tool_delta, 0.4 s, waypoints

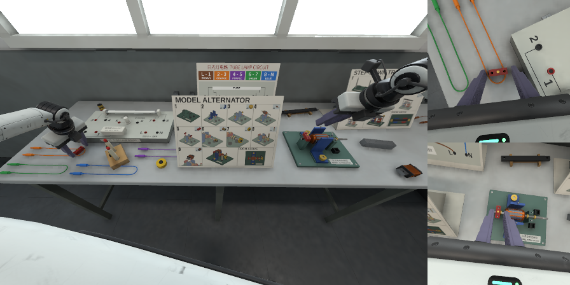R 420 355 419, -1 88 48, 100 2 -2, 22. L -643 526 426, -40 91 13, 30 0 95, 60. Base. Head 12 48. Camera 547, 0 75 66, 100 0 0

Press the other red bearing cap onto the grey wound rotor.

R500500500501500499500 L501500503500500499464 B500500500
